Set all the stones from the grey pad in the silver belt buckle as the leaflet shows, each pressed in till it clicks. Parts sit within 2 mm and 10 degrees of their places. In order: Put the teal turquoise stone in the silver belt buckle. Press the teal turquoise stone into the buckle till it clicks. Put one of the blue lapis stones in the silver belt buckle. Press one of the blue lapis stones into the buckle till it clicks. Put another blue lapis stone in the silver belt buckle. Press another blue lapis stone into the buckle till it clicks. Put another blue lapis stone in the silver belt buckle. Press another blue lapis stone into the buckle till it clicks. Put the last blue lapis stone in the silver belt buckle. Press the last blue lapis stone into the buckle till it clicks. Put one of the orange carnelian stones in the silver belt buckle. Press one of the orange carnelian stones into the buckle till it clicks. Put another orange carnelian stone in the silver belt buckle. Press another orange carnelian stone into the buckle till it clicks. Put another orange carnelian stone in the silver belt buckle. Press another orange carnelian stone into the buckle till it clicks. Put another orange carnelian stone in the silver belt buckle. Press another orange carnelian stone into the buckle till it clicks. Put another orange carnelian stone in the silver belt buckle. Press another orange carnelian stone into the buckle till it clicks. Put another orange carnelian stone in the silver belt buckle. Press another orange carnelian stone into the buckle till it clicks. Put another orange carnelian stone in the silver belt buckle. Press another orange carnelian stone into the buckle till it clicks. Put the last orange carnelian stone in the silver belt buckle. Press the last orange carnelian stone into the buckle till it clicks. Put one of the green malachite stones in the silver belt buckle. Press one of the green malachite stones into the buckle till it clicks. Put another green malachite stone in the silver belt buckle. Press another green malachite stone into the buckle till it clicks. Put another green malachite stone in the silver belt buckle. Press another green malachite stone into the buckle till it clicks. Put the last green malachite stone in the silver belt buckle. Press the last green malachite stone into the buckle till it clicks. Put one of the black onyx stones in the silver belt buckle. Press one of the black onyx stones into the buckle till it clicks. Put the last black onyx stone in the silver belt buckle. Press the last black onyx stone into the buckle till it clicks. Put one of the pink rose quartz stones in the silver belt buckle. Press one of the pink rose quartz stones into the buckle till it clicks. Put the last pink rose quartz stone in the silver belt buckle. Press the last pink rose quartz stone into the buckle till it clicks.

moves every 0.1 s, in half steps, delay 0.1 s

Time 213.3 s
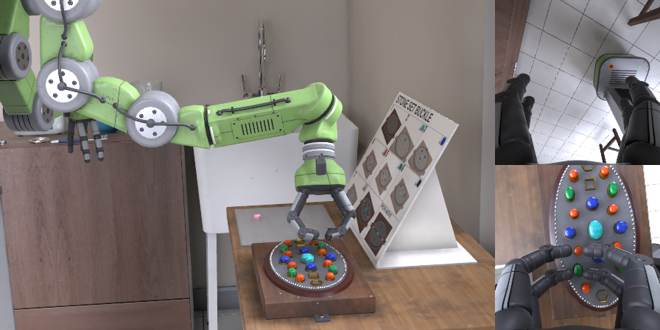C513 R526622603498591458400499503008t518488631i518512631m482513631r482488631e450567630 L384616791500600500547500412126t518574647i518426647m482426647r482574647e368575719

R497500500t500504500i500495500m500495500r500505500
R498502499t500504500i500495500m500495500r500505500
R497510497t500504500i500495500m500495500r500504500
R498518496t500504500i500497500r500503500
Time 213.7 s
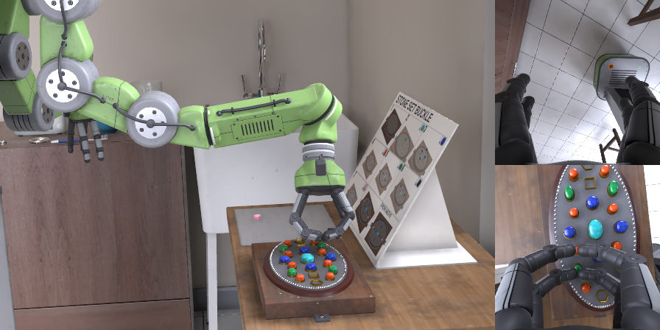C513 R526623603498591458400499503000t518492631i518506631m482507631r482493631e450568630 L384616791500600500547500412126t518574647i518426647m482426647r482574647e368575719

R498526493t500502499i500496498m500496498r500504498
R496532492t500502498m500495498r500505498
R496532492m500495499
hold
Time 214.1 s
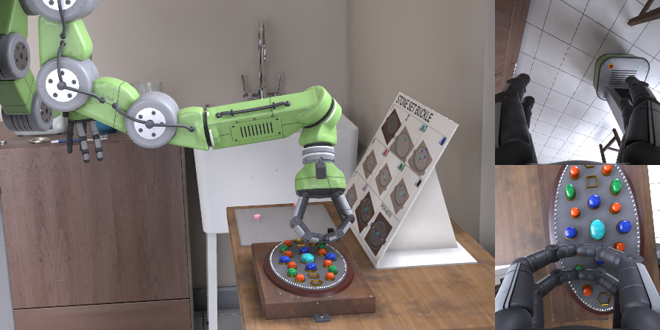C513 R526624602500591458400501503000t518493631i518506631m482508628r482494628e450568630 L383616792500600500547500412126t518574647i518426647m482426647r482574647e368575719

R495528493i500496498r500504501
hold
R494524495
R494512498t500498499i500501499m500499502r500499502
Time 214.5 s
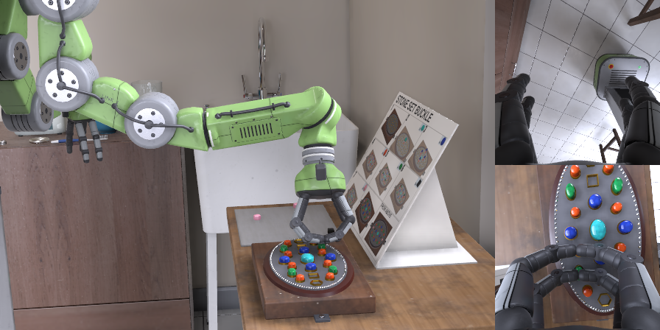C513 R527624602500591459400501502000t518493631i518505631m482508628r482494628e450568630 L384616792500600500547500412126t518574647i518426647m482426647r482574647e368575719

R493496505t500493500i500508500m500506503r500492503
R493480528496504502500t500489501i500513500m500511502r500488502
R491468555497508500500t500491501m500512502r500487502
R488472581498514499500t500495500i500507500m500507501r500492501
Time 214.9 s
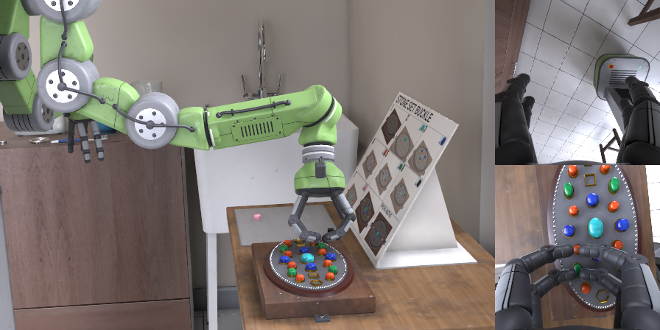C513 R526622606498591458400500504013t518484631i518514631m482514630r482486630e450567632 L385616791500600500547500412126t518574647i518426647m482426647r482574647e368575719

R485486598500518500500r500497500
R485498607500520500500m500501500
R488504604500518500500i500501500
R488512604502518501500
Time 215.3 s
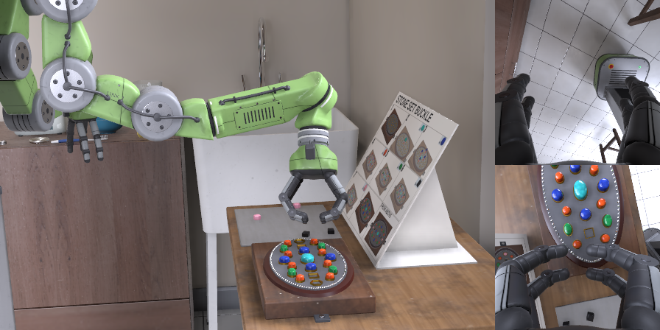C513 R523620626494590458401501516021t518481631i518518631m482519631r482481631e452565639 L384616791500600500547500412126t518574647i518426647m482426647r482574647e368575719

R489518599502518501500
R489532584502520501500e526488534 Le500502500
R491542565502518501500
R493542538503516500500
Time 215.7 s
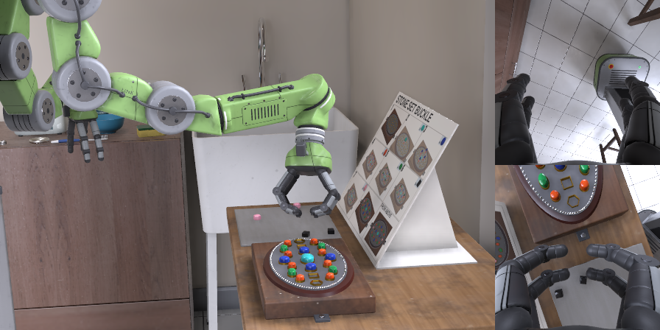C513 R521625645487590459404500530022t518481631i518519631m482519631r482481630e457563646 L384616791500600500547500412126t518574647i518426647m482426647r482574647e368575719

R495534516503510500500
R497520503501506498500
hold
hold
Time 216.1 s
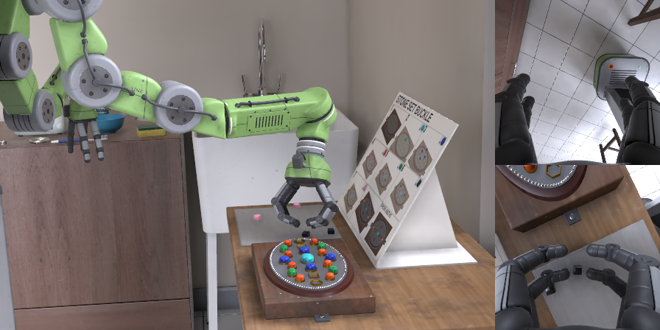C513 R520631649485590460407500536022t518481631i518519631m482519631r482481630e458565647 L384616791500600500547500412126t518574647i518426647m482426647r482574647e368575719

hold
R500508500
R499518502500498500500
R499522502
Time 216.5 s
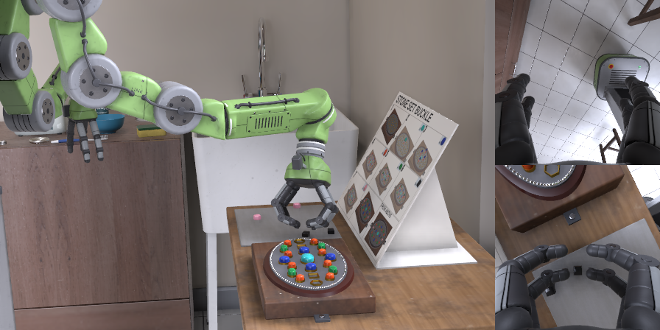C513 R521632649485590460407500536022t518481631i518519631m482519631r482481630e458566647 L384616791500600500547500412126t518574647i518426647m482426647r482574647e368575719

R498518499
hold
hold
Rt500503500i500497500m500498501r500502501
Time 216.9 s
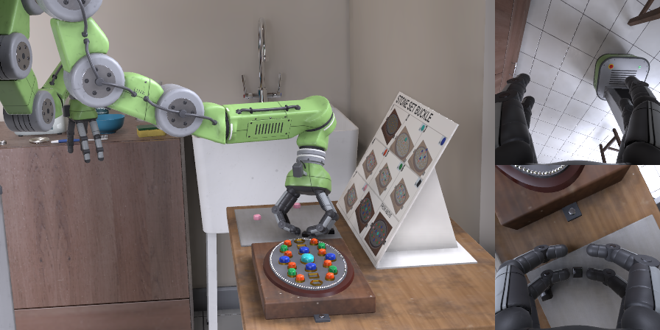C513 R521635649485590460406500535022t518481631i518519631m482519630r482481630e459567647 L384616791500600500547500412126t518574647i518426647m482426647r482574647e368575719

R498502499t500505500i500495500m500495501r500505501
Rt500505500i500495500m500495500r500505500
Rt500504500i500495500m500495500r500505500
Rt500498500i500499500m500499500r500501500
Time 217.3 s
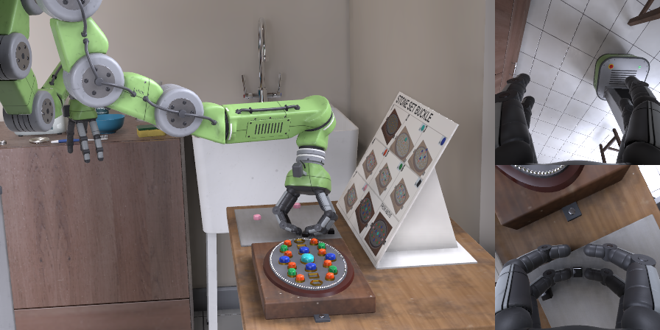C513 R521635649485591460406500535012t518486631i518514631m482515630r482485630e459567647 L384616791500600500547500412126t518574647i518426647m482426647r482574647e368575719

Rt500502498i500494497m500494497r500506497
Rt500506496i500488493m500488494r500512494
Rt500510494i500485491m500484491r500516491
Rt500506496i500490494m500486492r500514492
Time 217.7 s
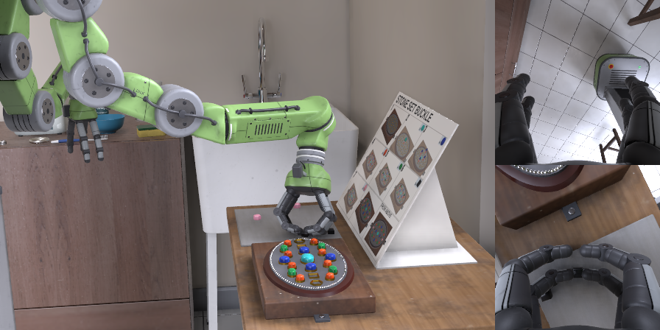C513 R521635649485591460406500535000t518490628i518506626m482513629r482488629e459567647 L384616791500600500547500412126t518574647i518426647m482426647r482574647e368575719

Rt500501499i500498499m500489494r500511494
R498498499t500497504i500508505m500499502r500501502
R500490497t500497504
R498480496
R497464487500496500500
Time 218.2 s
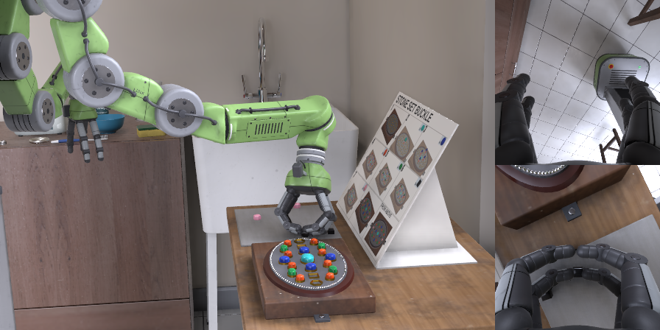C513 R521634649485590460406500535005t518489630i518510630m482514632r482487632e458566647 L384616791500600500547500412126t518574647i518426647m482426647r482574647e368575719

R496450476502490501500m500497499
R495444452500484500500
R492446427500480500500m500497499r500503499
R489460409499478502500r500503498
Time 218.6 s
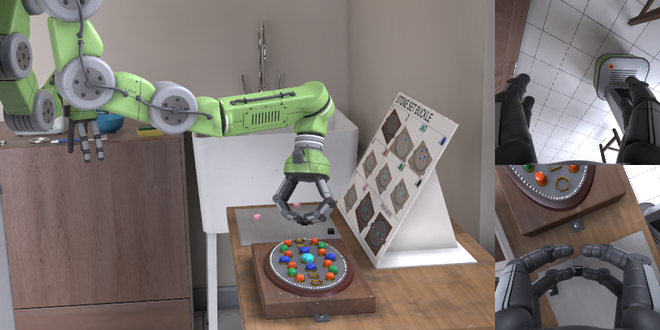C513 R520624642489591460404500527007t518488631i518512630m482513632r482487632e453564642 L384616791500600500547500412126t518574647i518426647m482426647r482574647e368575719

R490474402499478502500m500497498
R491488397499476502500m500496498
R492494398498476499500r500504498
R490500407498478499500m500496498
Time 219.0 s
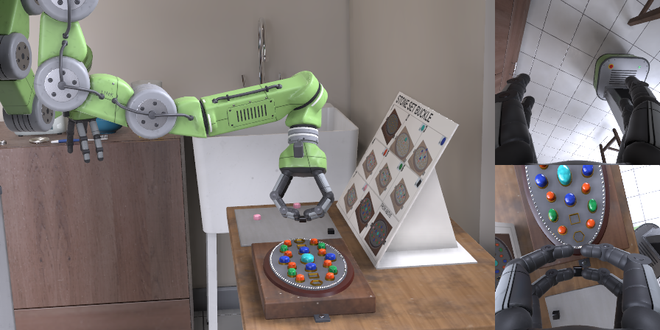C513 R519619622495591459401500511007t518488631i518512630m482513631r482487631e444566635 L384616791500600500547500412126t518574647i518426647m482426647r482574647e368575719

R492504421497478500500
R494510444497482500500
R495514465498486499500r500504498
R497512485500492500500m500496497r500505497
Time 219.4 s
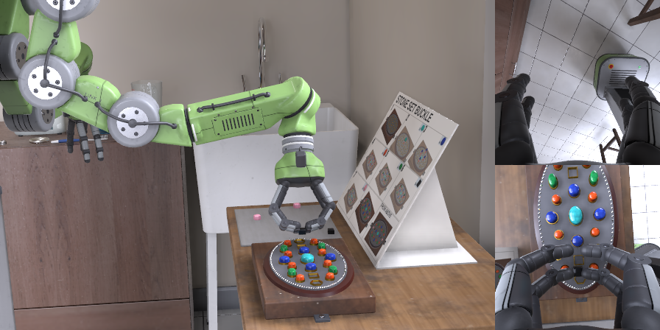C513 R518621608501591458400500497007t518488631i518512630m482513631r482487631e439568631 L384616791500600500547500412126t518574647i518426647m482426647r482574647e368575719

hold
Rm500495497
hold
Rr500505497
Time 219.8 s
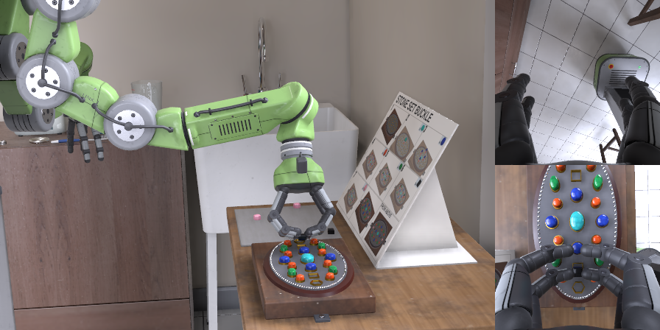C513 R518622607502591458400500494007t518488631i518512630m482513631r482487631e439569631 L384616791500600500547500412126t518574647i518426647m482426647r482574647e368575719

R497500497
R497508497
R498516496
R498516496m500494498r500505498
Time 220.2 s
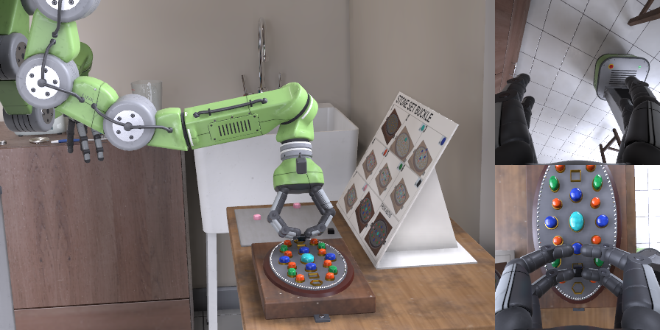C513 R517623606502591458400500494007t518488631i518512630m482513631r482488630e439569631 L384616791500600500547500412126t518574647i518426647m482426647r482574647e368575719

R498512499
R497508500r500506498
hold
hold
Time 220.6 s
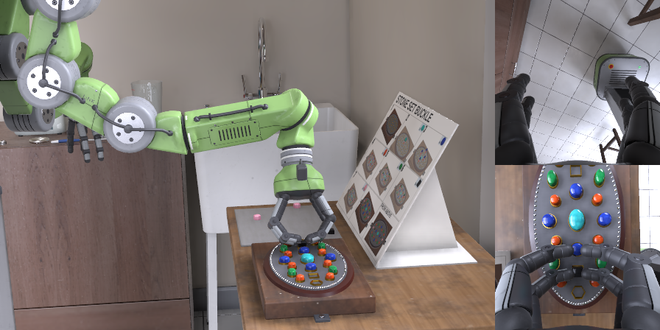C513 R518625606502591458400500494007t518488631i518512630m482512631r482487631e439570631 L384616791500600500547500412126t518574647i518426647m482426647r482574647e368575719

hold
Rt500497500i500503501m500497498r500503498
Rt500492500i500508500m500503498r500497498
Rm500504498r500496498
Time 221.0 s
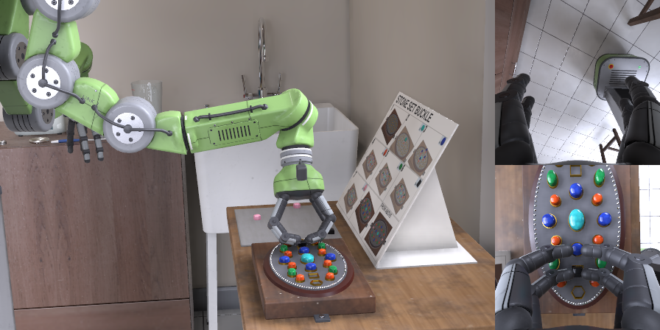C513 R518625606502591458400500494013t518485631i518515631m482513630r482487630e439570631 L384616791500600500547500412126t518574647i518426647m482426647r482574647e368575719

Rm500505499r500495499
Ri500502500m500505501r500495500
R498498499r500496501
Rm500504502r500496501
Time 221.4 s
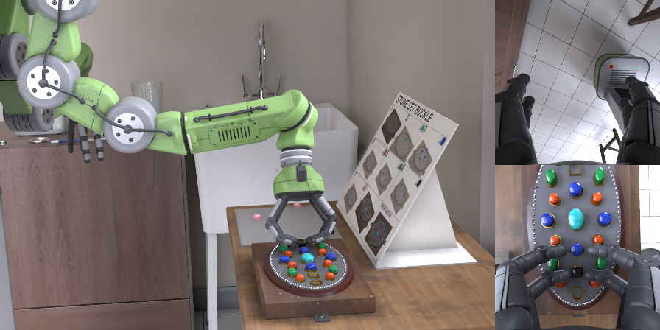C513 R517626606502591458400500494023t518480631i518519630m482518629r482482628e439570631 L384616791500600500547500412126t518574647i518426647m482426647r482574647e368575719

R498492499r500497501
R498484499m500501501r500499502
R498480499
R498482499m500499500r500501501
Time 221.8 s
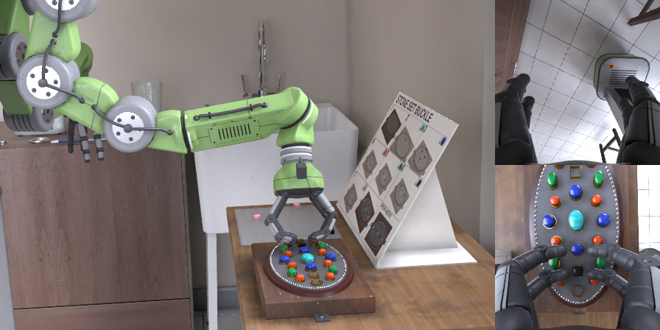C513 R517623606502591458400500494023t518480631i518519630m482520631r482480631e439569631 L384616791500600500547500412126t518574647i518426647m482426647r482574647e368575719

R498488499
hold
hold
hold
R498500499t500505500i500495500m500495500r500505500
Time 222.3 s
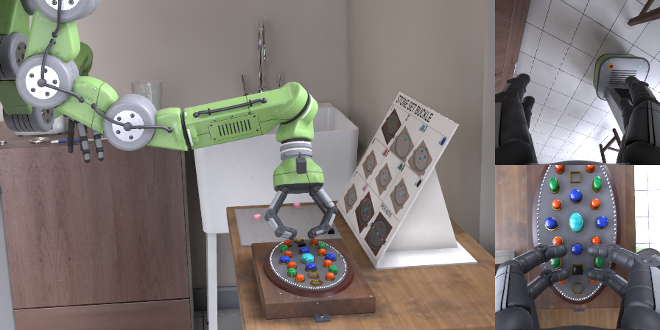C513 R517622606502591458400500494023t518480631i518519630m482520631r482480631e439569631 L384616791500600500547500412126t518574647i518426647m482426647r482574647e368575719

hold
R498500499t500504500i500495500m500495500r500505500
R498500499t500503500i500495500m500495500r500505500
R498502499t500503500i500495500m500495500r500505500
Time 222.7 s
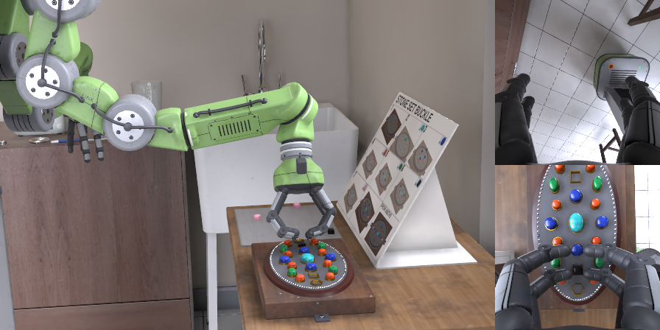C513 R517622606502591458400500494012t518486631i518514630m482514631r482486631e439569631 L384616791500600500547500412126t518574647i518426647m482426647r482574647e368575719

Rt500503500i500495500m500495500r500505500
Rt500504500i500495500m500495500r500505500
R498502499t500504500i500495500m500495500r500505500
R500510497t500504500i500495500m500495500r500505500
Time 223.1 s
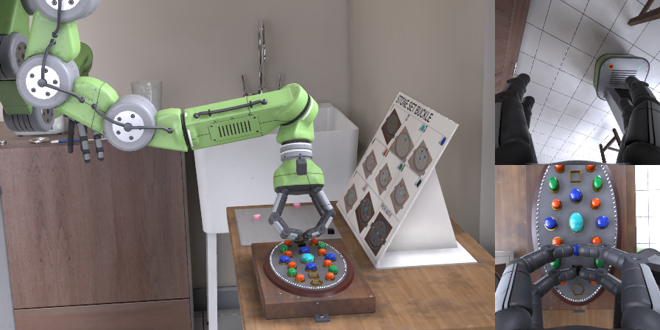C513 R517623606502591458400500494001t518490631i518508631m482508631r482492631e439569631 L384616791500600500547500412126t518574647i518426647m482426647r482574647e368575719

R499518494t500504500
R498526493t500505500r500503500
R498534490t500504497i500493496m500492496r500507496
R498534490t500501498i500495498m500495499r500504499
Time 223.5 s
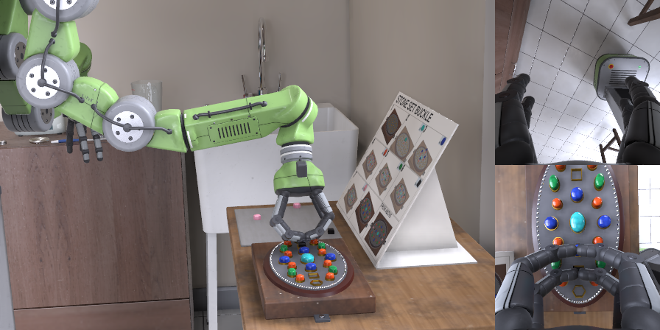C513 R518624606503591458400501494000t518494631i518506631m482508629r482493629e440570631 L383616792500600500547500412126t518574647i518426647m482426647r482574647e368575719

R496532492t500501498m500494500
Ri500496498
hold
R495526493i500497498m500496502
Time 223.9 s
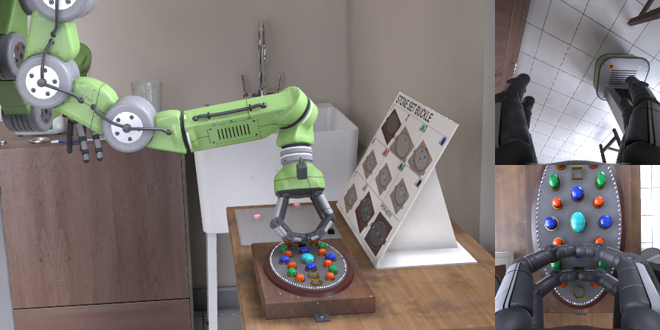C513 R518624605504591459400501494000t518492631i518505631m482507627r482494627e440570631 L384616792500600500547500412126t518574647i518426647m482426647r482574647e368575719

R495520493t500498499i500502499m500500503r500500502
R495510496t500492500i500509500m500507503r500493503
R500496503496492502500t500489501i500514500m500512503r500488503
R507482513496482502500t500491500m500513503r500487503
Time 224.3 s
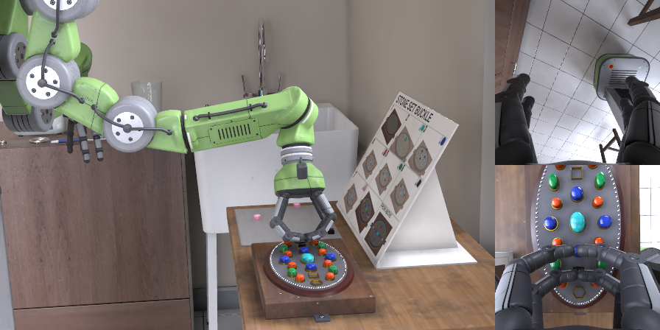C513 R518624606503591459400500492010t518485631i518512631m482510628r482490629e439570631 L384616791500600500547500412126t518574647i518426647m482426647r482574647e368575719

R513472529497472500500m500512503r500490502
R519472544498464499500m500504501r500496500
R520484552500460500500r500499500
R523492555500458500500m500499500
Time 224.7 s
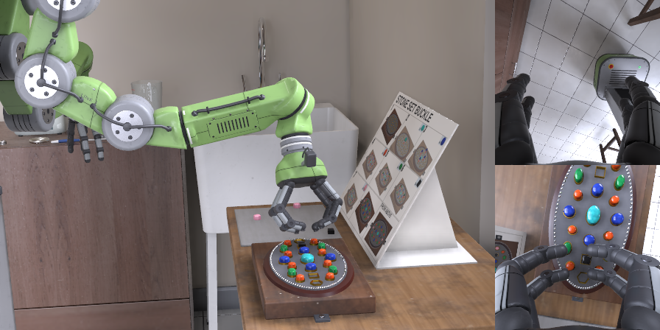C513 R522620614513591460405500469022t518480630i518519631m482520631r482481630e438569633 L384616791500600500547500412126t518574647i518426647m482426647r482574647e368575719

R524496556500458500500
R524500553500460500500
R524500553501460498500
R523500555501458498500
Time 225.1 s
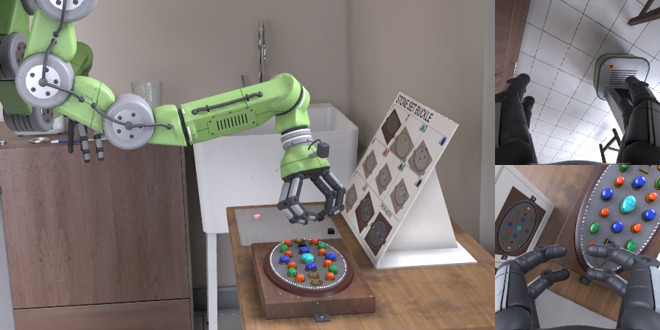C513 R528619625524591465418499443022t518480630i518519631m482519630r482481630e437569635 L384616791500600500547500412126t518574647i518426647m482426647r482574647e368575719

R521500556501458498500
R523500557501458498500
R521504556501460498500
R521506556502460501500
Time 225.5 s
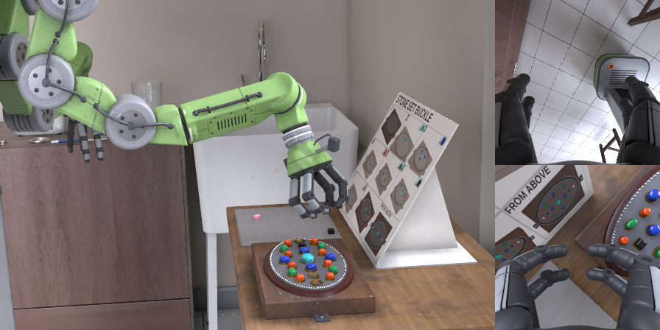C513 R533620638533590473438499421022t518480630i518519631m482519630r482481630e438569636 L384616791500600500547500412126t518574647i518426647m482426647r482574647e368575719

R521510556502460501500
R523512555501458498500
R518520551501458498500
R516524549501458498500
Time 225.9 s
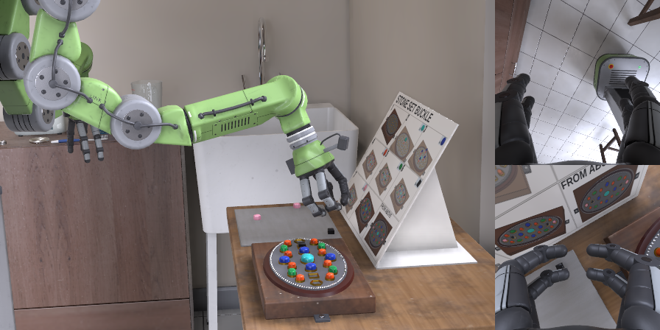C513 R538623649539591484464499407022t518480630i518519631m482519630r482481630e440570638 L384616791500600500547500412126t518574647i518426647m482426647r482574647e368575719

R513530539503458500500
R509534528501460498500
R504528514501468498500
R501522506501476498500
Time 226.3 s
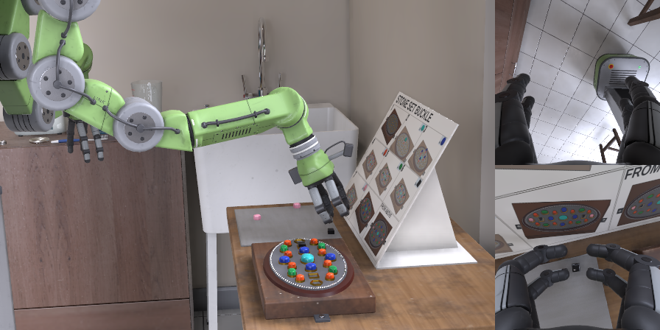C513 R541629656542591495490499400022t518480630i518519631m482519630r482481630e440571638 L384616791500600500547500412126t518574647i518426647m482426647r482574647e368575719

R497512500
hold
hold
R500498500
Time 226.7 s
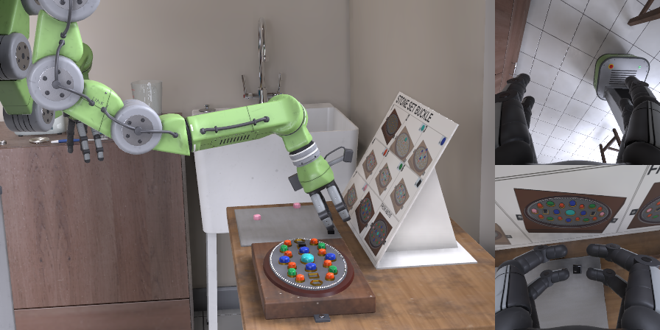C513 R540631657542591498495500400022t518480630i518519631m482519630r482481630e439572638 L384616791500600500547500412126t518574647i518426647m482426647r482574647e368575719

R500500500
R500508500
R500518500
R499522502
R497520500
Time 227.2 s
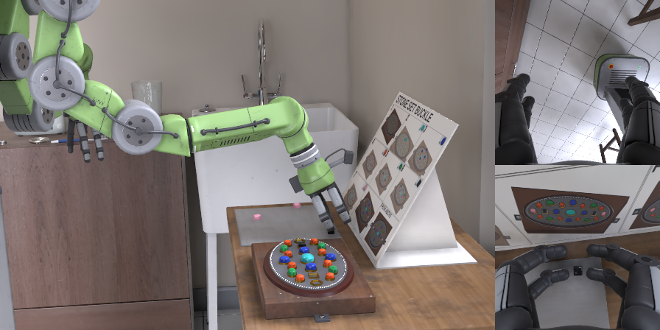C513 R541633657542591498495500400022t518480630i518519631m482519630r482481630e440573638 L384616791500600500547500412126t518574647i518426647m482426647r482574647e368575719

hold
hold
hold
Rt500503500i500497500m500498500r500502500
R498502499t500505500i500495500m500495500r500505500
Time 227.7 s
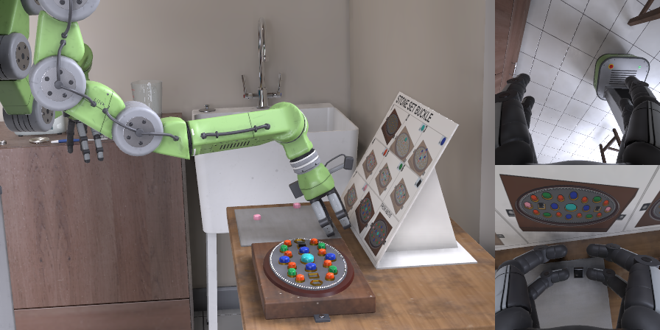C513 R541635657542591498495500400022t518481630i518519631m482519630r482481630e440573638 L384616791500600500547500412126t518574647i518426647m482426647r482574647e368575719

Ri500495500
Rt500503500i500495500m500496501r500504501
Rt500503500m500496501r500504501
Rt500503500
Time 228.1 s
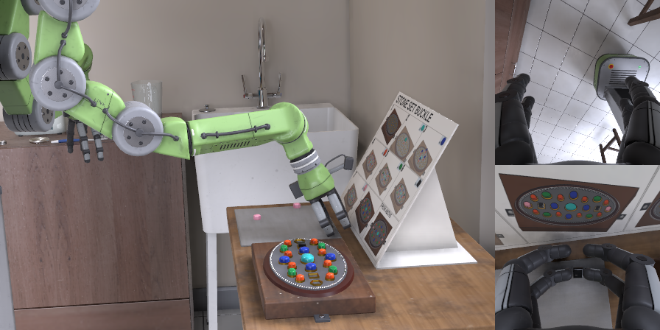C513 R541635657542591498495500400011t518486630i518513631m482514630r482486630e440573638 L384616791500600500547500412126t518574647i518426647m482426647r482574647e368575719

Rt500501499i500495498m500496498r500504498
Rt500504496i500490494m500490494r500510494
Rt500505495i500488492m500488492r500512492
R500492497t500503498i500493496m500490495r500510495
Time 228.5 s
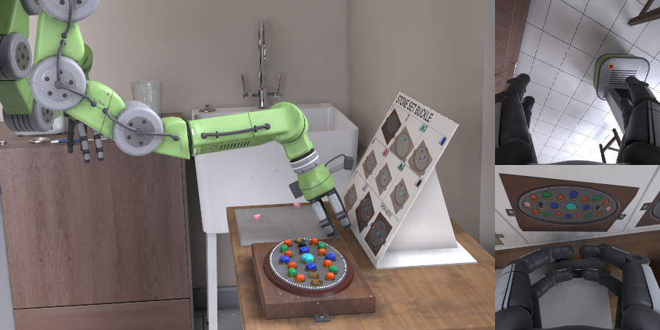C513 R541635657542591498495500400000t518490628i518506627m482512629r482488629e440573638 L384616791500600500547500412126t518574647i518426647m482426647r482574647e368575719

R498482496500502500500t500500501i500499500m500492496r500508496
R498464490500508500500t500496502i500505503m500497499r500503499
R494452479500516500500t500498503i500508504m500499501r500501501
R491446457500528500500i500507504m500499502r500501502
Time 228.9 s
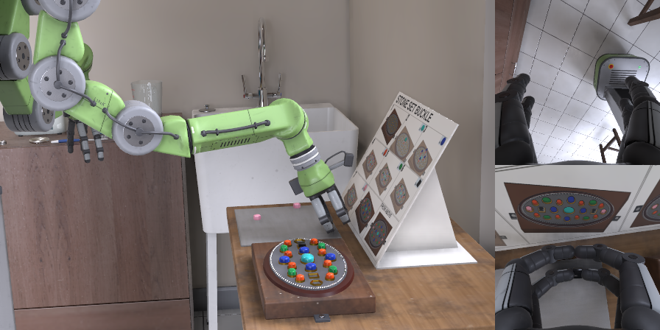C513 R541630656542591496492500400001t518489628i518506627m482513630r482487630e439572637 L384616791500600500547500412126t518574647i518426647m482426647r482574647e368575719

R487446433500536500500
R483456416500542500500
R481470410500542500500m500497499r500503499
R482484405499542502500
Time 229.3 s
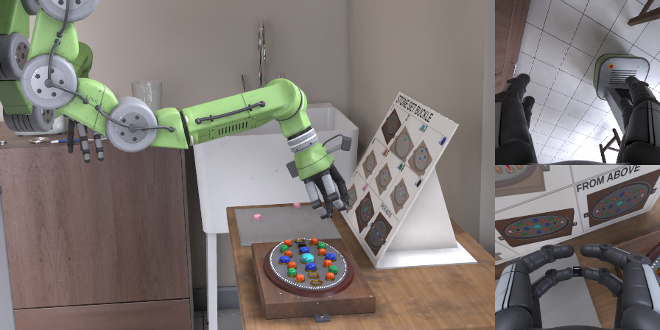C513 R538621642540590486467500406007t518488630i518511630m482513632r482487632e437570635 L384616791500600500547500412126t518574647i518426647m482426647r482574647e368575719

R480492401499542502500m500497498
R479496403499542502500r500503498
R477498404499542502500m500497498r500504498
R479500403497542500500m500496498
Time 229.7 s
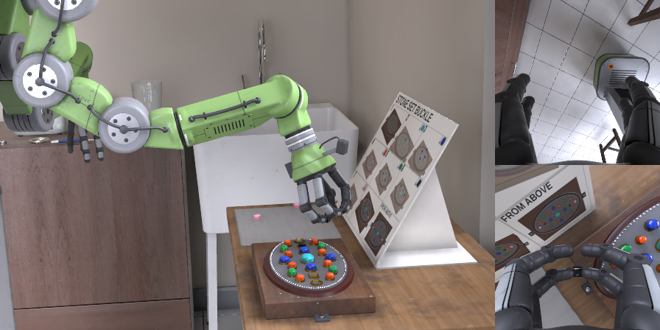C513 R533619622534591476441500419007t518488630i518512630m482513632r482487632e436570632 L384616791500600500547500412126t518574647i518426647m482426647r482574647e368575719

R477500404498542499500r500504498
R477500404500542500500
R476498403500542500500r500504497
R476498406499540502500m500496497
